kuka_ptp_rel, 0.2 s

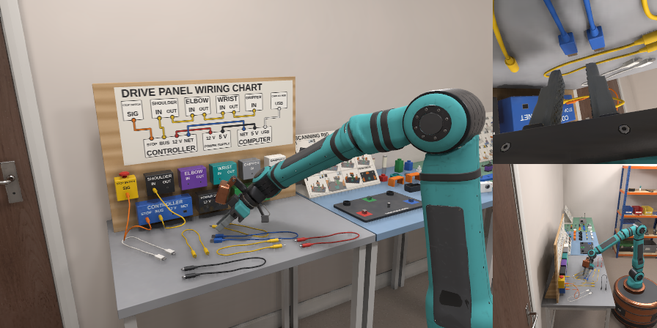R joints -28 4 116 59 40 -88, 617 440 46, 18 72 -67, -97 24 0, 25. Camera -416 562 517, 95 -20 -24, -22 -98 -4

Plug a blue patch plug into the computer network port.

PTP_REL {A1 0.04, A2 0.51, A3 0.69, A4 1.21, A5 -0.53, A6 -1.59}
GRIP(21.7)
